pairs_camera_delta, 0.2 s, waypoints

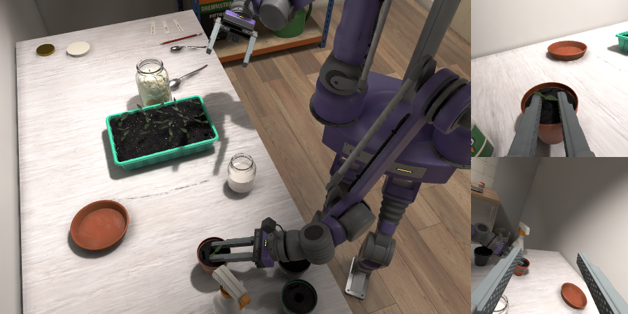R -18 -245 1013, -20 79 -57, -94 -33 -13, 80. L -45 223 989, -94 15 32, 10 -76 64, 23. Camera 976, 0 -64 -77

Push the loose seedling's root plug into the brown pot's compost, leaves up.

L: position x=+0 y=+0 z=+0 rotation rx=+0.0 ry=+0.1 rz=-0.1 grip=+1
